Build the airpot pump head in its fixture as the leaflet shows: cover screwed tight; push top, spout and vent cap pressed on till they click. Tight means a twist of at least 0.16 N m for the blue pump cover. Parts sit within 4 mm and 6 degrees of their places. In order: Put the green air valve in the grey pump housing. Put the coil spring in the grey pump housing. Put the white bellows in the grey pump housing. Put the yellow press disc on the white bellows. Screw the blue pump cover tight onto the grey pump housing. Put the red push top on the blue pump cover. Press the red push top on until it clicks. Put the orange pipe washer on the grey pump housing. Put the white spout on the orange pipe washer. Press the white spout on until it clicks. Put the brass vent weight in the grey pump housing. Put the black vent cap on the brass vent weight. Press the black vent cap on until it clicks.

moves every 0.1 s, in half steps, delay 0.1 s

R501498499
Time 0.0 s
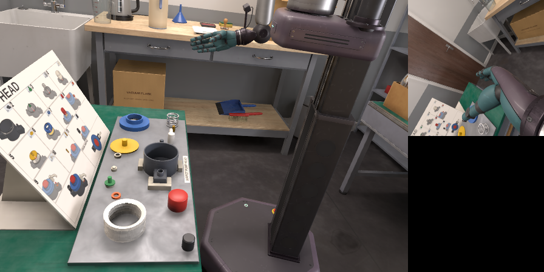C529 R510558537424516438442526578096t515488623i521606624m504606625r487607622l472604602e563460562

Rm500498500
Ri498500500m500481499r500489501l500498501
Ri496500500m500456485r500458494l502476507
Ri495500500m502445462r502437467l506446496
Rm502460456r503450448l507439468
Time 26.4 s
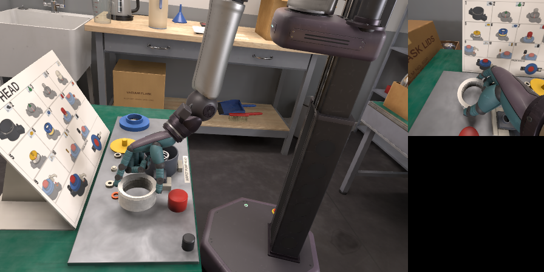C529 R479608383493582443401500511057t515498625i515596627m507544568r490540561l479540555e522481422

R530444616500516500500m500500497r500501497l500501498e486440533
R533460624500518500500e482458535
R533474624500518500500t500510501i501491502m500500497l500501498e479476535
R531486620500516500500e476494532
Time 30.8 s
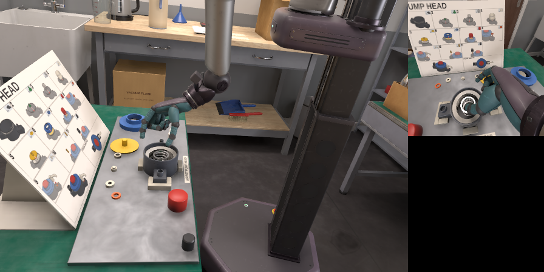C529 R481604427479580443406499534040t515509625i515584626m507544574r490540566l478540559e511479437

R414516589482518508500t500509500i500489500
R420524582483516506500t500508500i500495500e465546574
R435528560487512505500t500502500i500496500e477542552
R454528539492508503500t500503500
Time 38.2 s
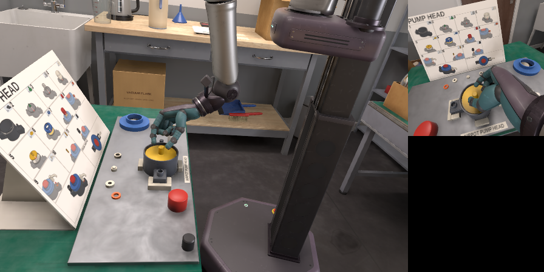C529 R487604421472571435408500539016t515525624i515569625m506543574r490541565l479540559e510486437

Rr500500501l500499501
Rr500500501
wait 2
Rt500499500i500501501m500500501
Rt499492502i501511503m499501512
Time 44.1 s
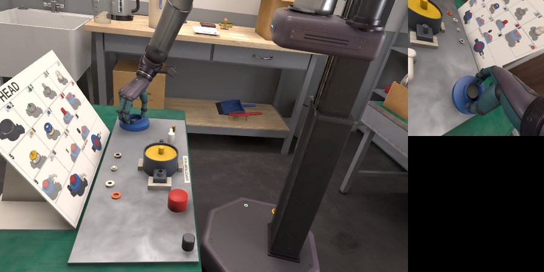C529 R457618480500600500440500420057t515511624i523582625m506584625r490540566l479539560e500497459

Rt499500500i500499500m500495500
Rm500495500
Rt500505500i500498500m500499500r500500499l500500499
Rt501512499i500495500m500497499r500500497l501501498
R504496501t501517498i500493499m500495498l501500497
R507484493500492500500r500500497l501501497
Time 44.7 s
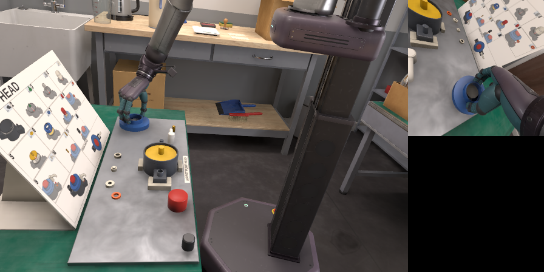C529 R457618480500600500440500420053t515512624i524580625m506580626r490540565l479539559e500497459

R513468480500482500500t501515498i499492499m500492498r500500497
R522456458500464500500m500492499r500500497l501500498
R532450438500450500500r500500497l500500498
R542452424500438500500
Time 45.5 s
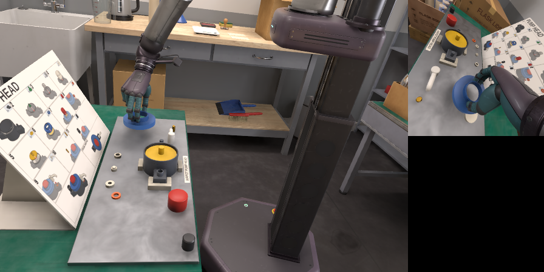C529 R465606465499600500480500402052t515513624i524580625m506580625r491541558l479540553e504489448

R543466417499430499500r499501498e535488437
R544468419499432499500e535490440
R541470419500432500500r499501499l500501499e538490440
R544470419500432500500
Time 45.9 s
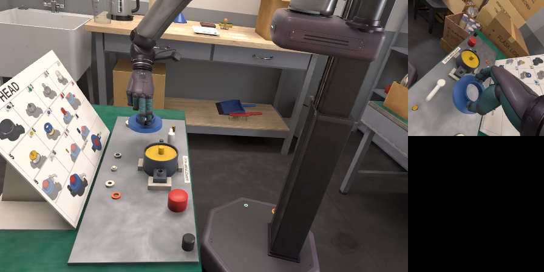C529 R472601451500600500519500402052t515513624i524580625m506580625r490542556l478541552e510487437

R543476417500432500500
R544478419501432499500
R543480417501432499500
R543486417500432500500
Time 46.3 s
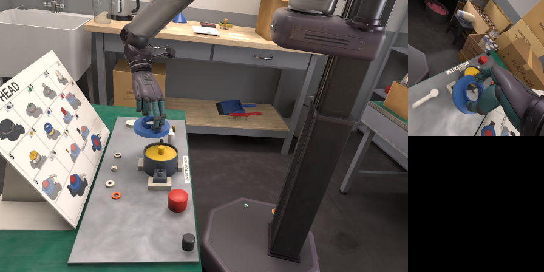C529 R479597438499600500555500416052t515513624i524580625m506580625r490542556l478542551e517486427

R543492420499434499500
R536506433500444500500
R527516449500458500500
R518518471500474500500
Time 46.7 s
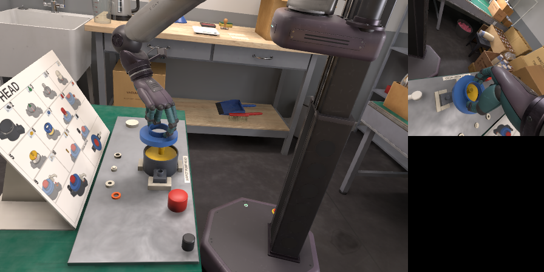C529 R486596424500600500582500442051t515513624i524580625m506580625r490542556l478542551e524486419

hold
hold
hold
hold
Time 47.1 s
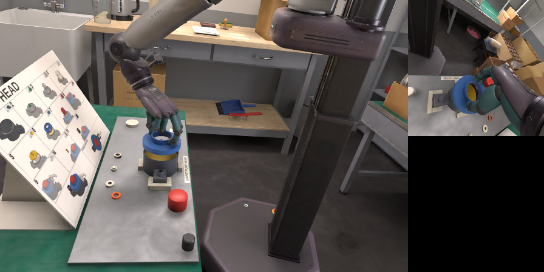C529 R488598421500600500588500452051t515513624i524580625m506580625r490542556l478542551e526489417

R500516500
R501532499
R503542500
R504536501
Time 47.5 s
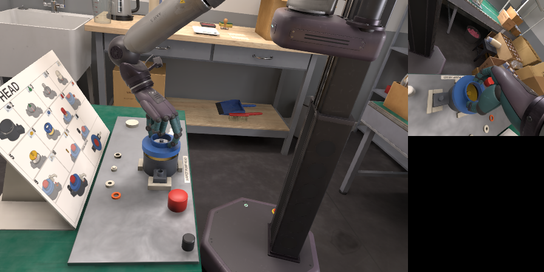C529 R488601420500600500588500452051t515513624i524580625m506580625r490542556l478542551e526491418

R501522501
R503510503499500501500
R501502501
hold
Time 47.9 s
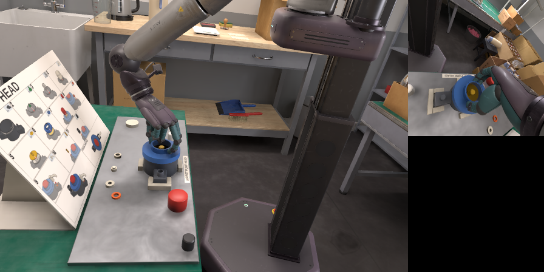C529 R488605421500600500588500452051t515513624i524580625m506580625r490542556l478542551e525494418

hold
Re492496506
Re477478520
Re461462537
Re451454550
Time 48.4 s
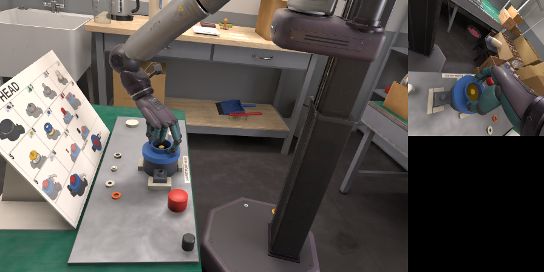C529 R488605421500600500588500452051t516513624i524580625m506580625r490542556l478542551e524493419

Re448452561
Re436440580
Re431442591
Rt502516499m500494499r500501500e450462576
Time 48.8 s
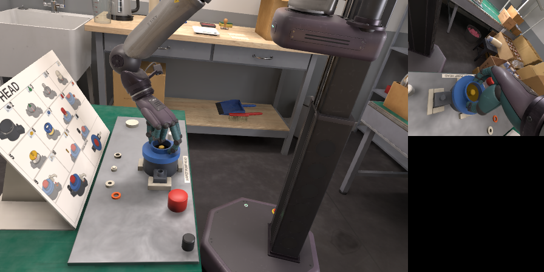C529 R488605421500600500587500452051t516513624i524579625m506579625r490542556l478542551e517486427

R500500500500510500500e461476564
R500500500500530500500e473476551
R501500501500558500500
R503500500500588500500
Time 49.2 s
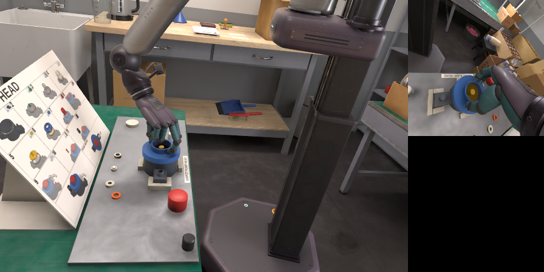C529 R488605420500600500585500448051t517513624i524580625m506580625r490543556l478542551e510480438

R503502500500610500500
R501500501500622500500t499516498
R501500501499624499500e478454575
R501500501497622500500
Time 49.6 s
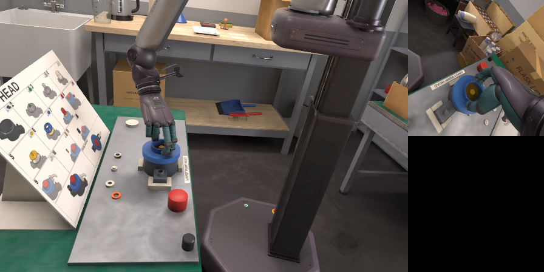C529 R488605420499600500546500411051t517513625i524579625m506579625r490543556l478542551e507473445

R501500501499614501500e473474595
R504500501500602500500e480484579
R504502501500592497500
R504502501500588497500
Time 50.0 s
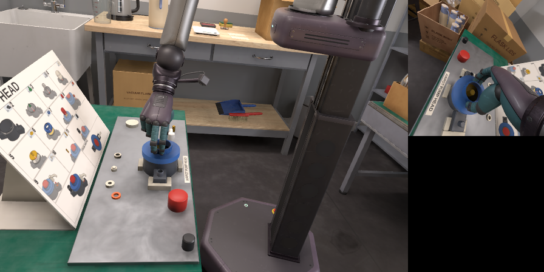C529 R487605420499600500483499401052t517512624i524579625m506579625r490543556l478542551e503468459

R504502501501592499500
R503500503501598501500
R501500501501606501500
R500500503501612501500
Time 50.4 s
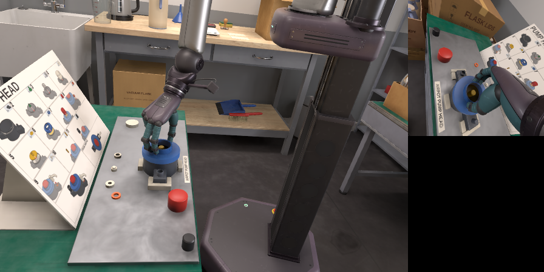C529 R488605420501600500437501422051t513512624i524578625m506579625r490543556l478542551e507466451

R502500504501614501500t504516498
R503500503501610501500
R503500503501604501500
R503500503501594501500
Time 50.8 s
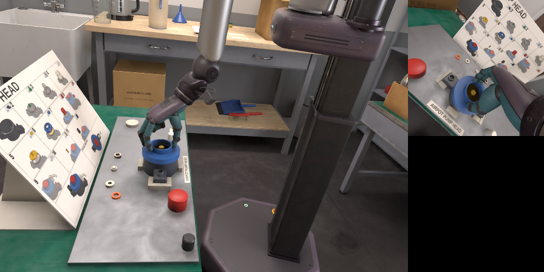C529 R488605420501600500404501473051t514513624i524579625m506579625r490543556l478542551e518466431

R503500503501586501500
R503500500500580503500e551510449
R501500499499588501500e492510503
R501500501500600500500
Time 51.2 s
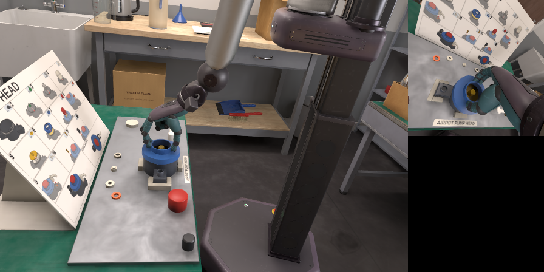C529 R487605420500600500403500523051t515513624i524579625m506579625r490543556l478542551e531467417

R503500503500612497500
R503502503500620497500t505516499
R504502501500624497500
R504500501500626497500
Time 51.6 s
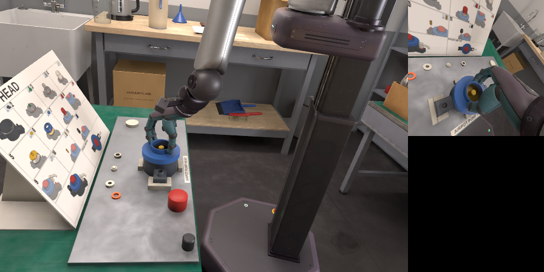C529 R487606420499600499432500573051t514513624i524579625m506580625r490543556l478542551e523470424

R504500501500626497500
R504502501500626497500
R504502501500626497500e446568562
R503502500499626499500e439572585
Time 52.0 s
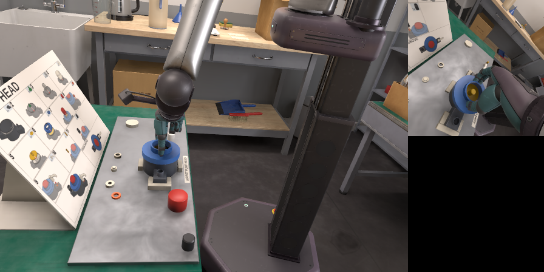C529 R487606420499600499495501600051t516514625i524580625m506580625r490543556l478542551e515478431

R501502501499626499500e436576604
R503502503499626499500t500514498i499490500m500492499
R503502503499628499500
R503502503499628499500
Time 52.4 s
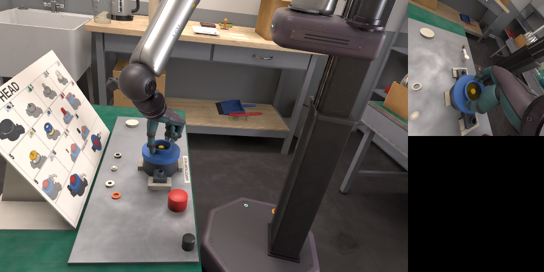C529 R488606420499600499561501579051t518514625i524581625m506580625r490543556l478542551e505488446

R503502503499628499500e458572656
R503502503499626499500e465576679
R502502504499628499500e476572687
R500500503500628500500t499516498i499493499m500495499e494542662
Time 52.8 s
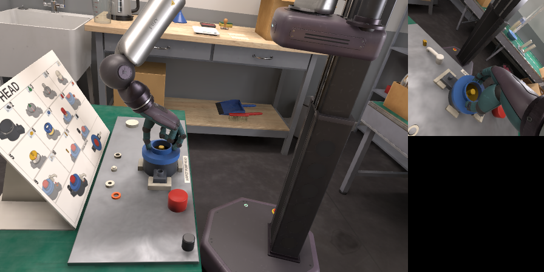C529 R488606420500600500598501521051t518512625i524579626m506579625r490543556l478542551e498496466

R501502501500628500500e504534650
R501502501500626500500
R501500501499614499500
R501500501497594500500e516498593
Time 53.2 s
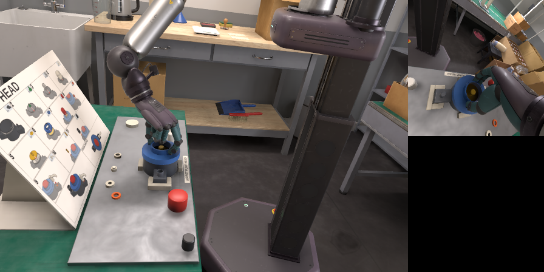C529 R488606420499600500588501452051t516513625i524579626m506579625r490543556l478542551e498502491

R501500501497562500500
R503500503497534500500
R501500501500514500500
hold
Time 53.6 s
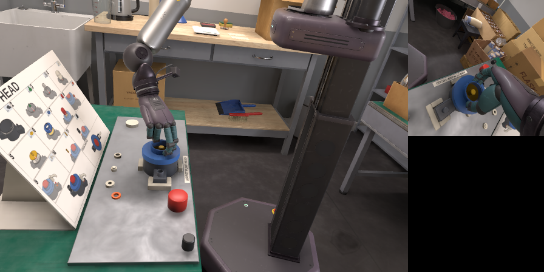C529 R488606420500600500560500420051t516513625i524579626m506579625r490543556l478542551e499501503

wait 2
Rt500511499i499495499m500496499
Rt500502500i500499500m500499500
Rt500498500i500501500m500501500
Rt500496500i500503500m500503500
Rt500494500i500507500m500507500r500500501l500500501
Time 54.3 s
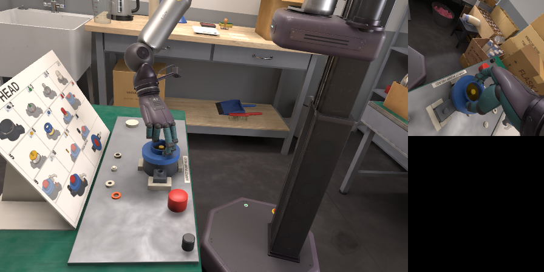C529 R488606420500600500559500419055t516511625i524581625m506581625r490543556l478542551e499501503

Rt499492500i500510500m500509500r500498503l501498503
Rt499495500i500507500m500508500r500497504l501497504
Ri499502500m500506500r500497504l500499502
R504496501500494500500r500499505l501498503
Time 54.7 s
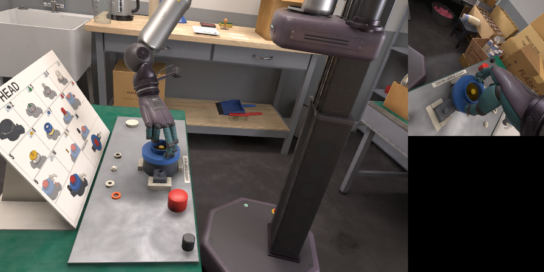C529 R487606420500600500559500419071t515504625i524590626m507590625r490540560l478539554e500501503

R504486501500474500500m500499500r500500504l500500502
R501478501500446500500r500501503
R501478501500410500500r500500502l501500502
R501482501500382500500r500500502l501500502
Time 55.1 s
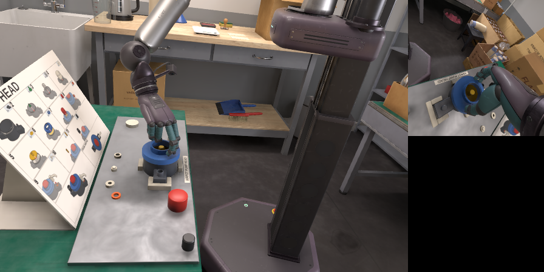C529 R488604421500600500572500431071t515504625i523589626m506590625r490540564l478539557e499501502

R503488500500366500500
R501492501500360500500l500500501
R501496501500358500500l500500501
R501498501501358501500
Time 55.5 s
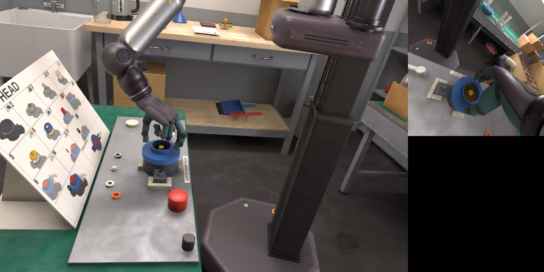C529 R488603420499600499600501497071t515504625i523589626m506590625r490540566l479539559e497503484

R503498500501358501500
R501496501501358501500
R500496500501358501500
R501498501501358501500
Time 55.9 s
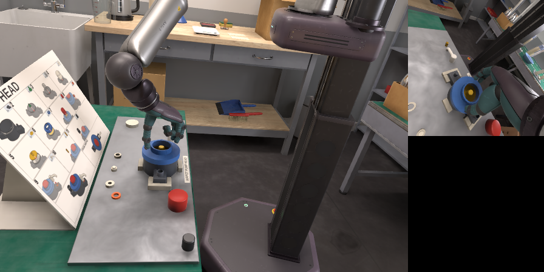C529 R488603420500600498572501569071t515504625i523589626m506590625r490540566l479539559e498501467

R503498500501358501500
R503498500501358501500
R503498500501358501500
R501498501501358501500
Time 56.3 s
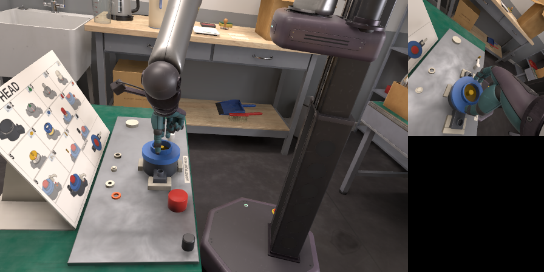C529 R487603420500600499500501600071t515504625i523589626m507590625r490540566l479539559e500494459

R501498501501360501500t500501500
R504498501501360501500
R504498501501360501500
R504498501500360500500
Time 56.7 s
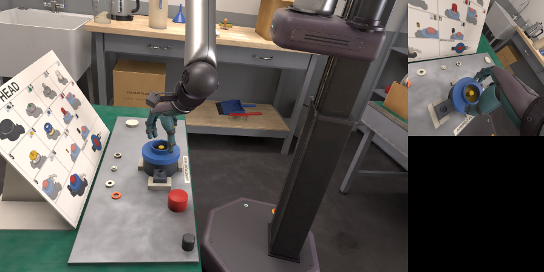C529 R487603420500600500428500569070t515504625i523589626m507590625r490540566l479539559e501484457

R504498501500360500500
R504498501500360500500
R507498501499358501500e493464567
R504496501497358500500
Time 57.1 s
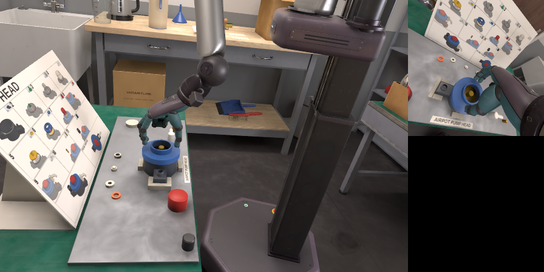C529 R487603420500600501400500497070t515504625i523589626m507590625r490540566l479539559e501474461

R506498503497358500500
R503498503497360500500e488508635
R504500504499360501500
R502498504499360501500
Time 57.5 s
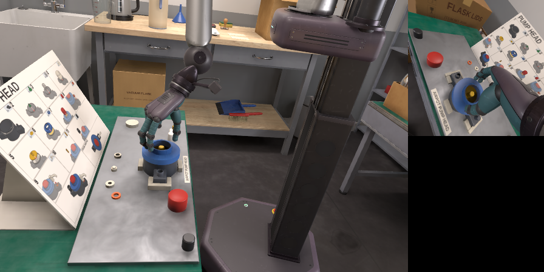C529 R488603419501600500433500426070t515504625i523589626m507590625r490540566l479539559e499471476

R499498507499360501500e509616684
R491500510500360503500
R488506510499360501500
R489510506497366500500
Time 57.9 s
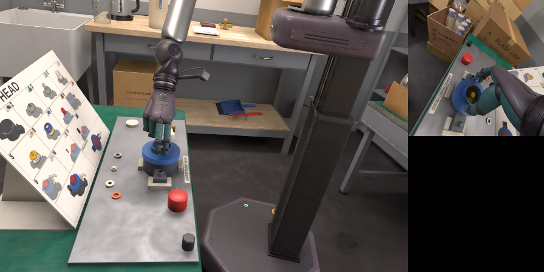C529 R489603420500600501507501400070t515504625i523589626m507590625r490540566l479539559e499484503

R493514505496388499500
R499512501497414497500
R501508501499450499500
R501504501500476500500
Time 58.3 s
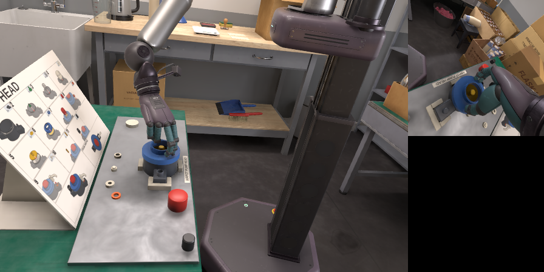C529 R488605420500600500564500423070t515504625i523589626m507590625r490540566l479539559e500502505

hold
hold
hold
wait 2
Rt500504500i500496500m500495500
